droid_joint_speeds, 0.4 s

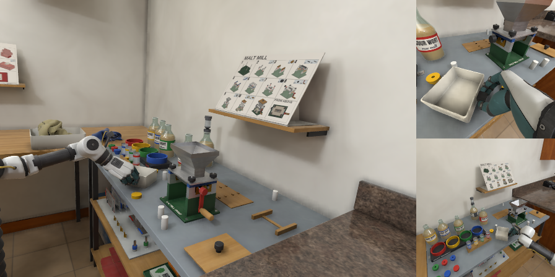R joints 9 12 90 -14 -57 82, 539 -359 38, 48 23 -85, 42 -91 0, 20, tips 15 30 125, 24 65 125, 6 65 125, -10 40 65, -22 39 59. Torso joints 418. Base. Camera -49 -1251 471, 75 62 -22, 65 -76 8

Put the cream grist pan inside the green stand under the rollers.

[0.00, 0.00, 0.02, 0.01, -0.02, -0.01, 0.96, 0.002, 0.033, -0.017, -0.002, -0.018, -0.006, 0.000, -0.018, -0.007, 0.000, 0.000, -0.010, 0.002, 0.003, -0.007, 0.000, 0.000, 0.000, 0.000]
